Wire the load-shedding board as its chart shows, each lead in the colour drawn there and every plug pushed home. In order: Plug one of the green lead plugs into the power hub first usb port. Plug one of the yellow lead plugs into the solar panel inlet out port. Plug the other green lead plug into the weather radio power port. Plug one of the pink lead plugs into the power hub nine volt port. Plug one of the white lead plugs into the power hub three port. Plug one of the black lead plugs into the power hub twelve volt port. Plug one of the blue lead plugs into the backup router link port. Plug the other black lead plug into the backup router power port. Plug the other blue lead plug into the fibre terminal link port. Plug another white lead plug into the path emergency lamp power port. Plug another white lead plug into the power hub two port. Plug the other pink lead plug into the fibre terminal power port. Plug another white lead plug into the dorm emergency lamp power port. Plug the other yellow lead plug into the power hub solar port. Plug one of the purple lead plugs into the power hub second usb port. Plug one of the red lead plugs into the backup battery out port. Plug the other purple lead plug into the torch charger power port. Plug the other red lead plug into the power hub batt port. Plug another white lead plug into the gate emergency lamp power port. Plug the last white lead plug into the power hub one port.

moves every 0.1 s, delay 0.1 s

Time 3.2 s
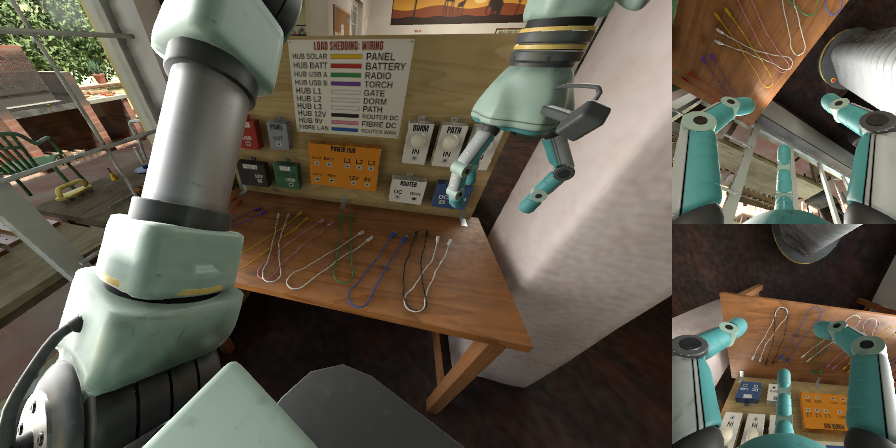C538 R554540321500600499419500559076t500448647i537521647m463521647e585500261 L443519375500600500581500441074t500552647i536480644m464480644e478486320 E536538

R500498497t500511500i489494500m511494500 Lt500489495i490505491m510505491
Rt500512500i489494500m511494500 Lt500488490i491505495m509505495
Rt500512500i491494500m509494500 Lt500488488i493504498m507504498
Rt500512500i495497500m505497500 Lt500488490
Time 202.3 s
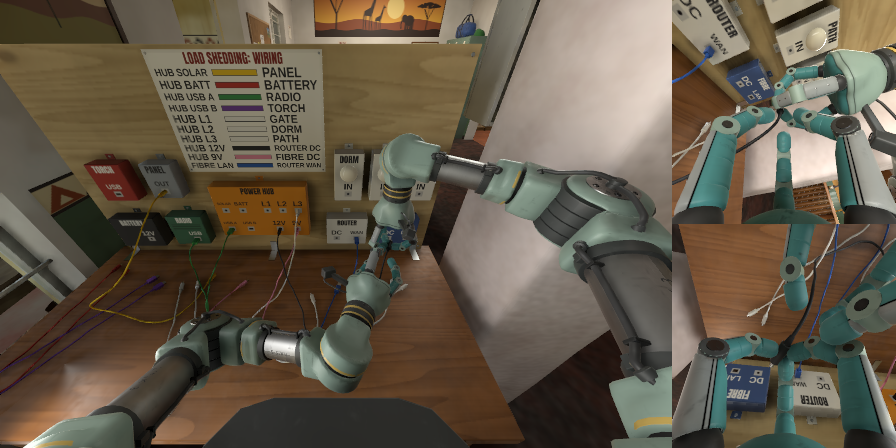C536 R534598358501600501408500539009t500484632i509507630m492507630e589543315 L528594345541499591484402507025t500520647i517490647m482489647e437611304 E500536

L510503515t500496498i494504497m505503498
L507500513t500498500i499501500m502501500
L503499509
Li502499501
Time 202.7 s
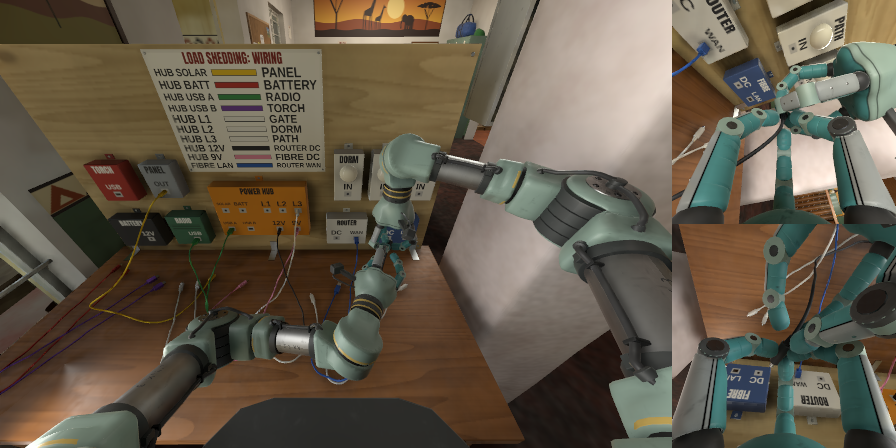C536 R534598358501600501408500539009t500484632i509507630m492507630e589543315 L532595350540498592483402506017t500517646i514492646m485492646e441610305 E500536

hold
Lt500496500i496502500m503502500
Lt500495500m504502500
Lm504502500
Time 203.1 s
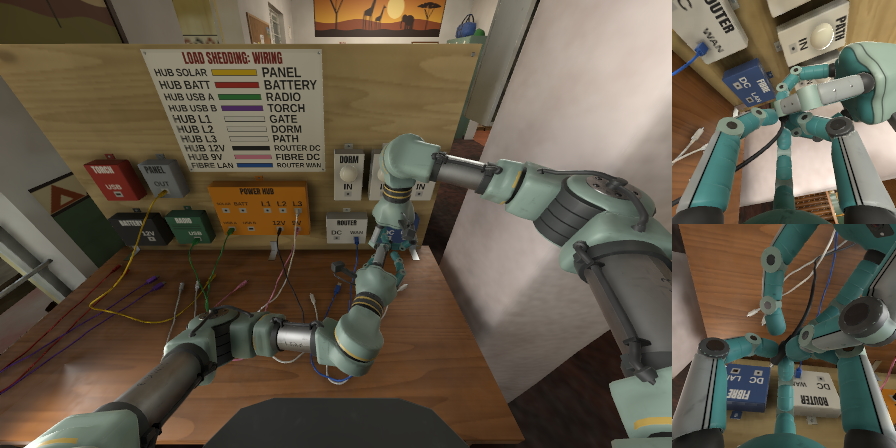C536 R534598358501600501408500539009t500484632i509507630m492507630e589543315 L532595351540498592483402506013t500514647i512493647m487492647e441610305 E500536

Lt500497499i496502498m504502498
Lt500493497i490506495m510506495
L500498501t500499500i500501500m501501500
L501498503t500498501i502499501m498499502
